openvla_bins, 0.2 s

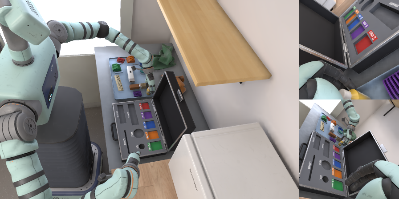R -68 252 833, -9 52 85, 33 -79 51, 50, tips 13 8 105, 18 70 106, 3 71 105. L -4 -58 1334, -12 60 79, -51 -72 47, 25, tips 13 -20 105, 18 -57 105, 3 -58 105. Base. Camera 1061, 12 -60 -79

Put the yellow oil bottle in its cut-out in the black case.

128 128 128 128 128 128 156 128 128 128 128 128 128 128 128 128 128 128 128 128 128 128 24 128 120 126 127 133 127 128 130 127 128 128 128
